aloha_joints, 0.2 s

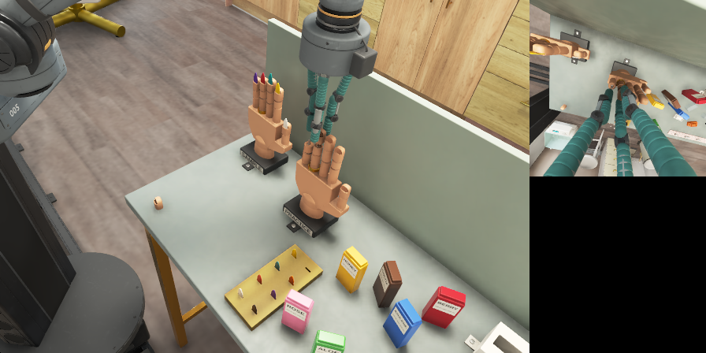R joints 13 -24 49 60 -24 85 59, 676 53 230, -1 0 -100, 96 29 0, 19. Torso joints 831. Base. Camera 625 -529 682, -5 70 -71, 99 11 4
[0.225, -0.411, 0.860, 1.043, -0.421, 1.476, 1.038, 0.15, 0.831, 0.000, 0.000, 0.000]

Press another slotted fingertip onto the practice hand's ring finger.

[0.227, -0.413, 0.871, 1.045, -0.415, 1.460, 1.044, 0.07, 0.830, 0.000, 0.000, 0.000]
